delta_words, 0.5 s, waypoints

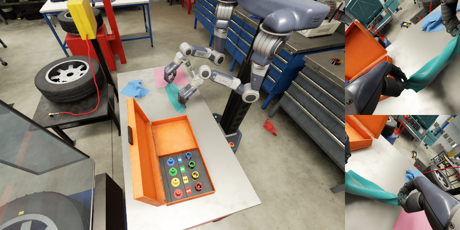R -20 713 901, 0 100 0, -93 0 -36, 0, tips 16 44 122, 23 57 125, 6 56 124, -10 43 56, -22 41 51. L 67 735 719, 1 100 0, 94 -1 35, 0, tips 17 -47 121, 24 -59 125, 5 -53 123, -11 -43 56, -22 -42 51. Base. Camera 817, -1 77 63, 100 1 0

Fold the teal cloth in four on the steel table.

R left 7 up 47 near 5 cw 2t502520491i498488495m499490495r500500500l500500501 L left 35 up 57 near 20 cw 7t502483492i498514495m500509495r500500500l501500500 B500500500
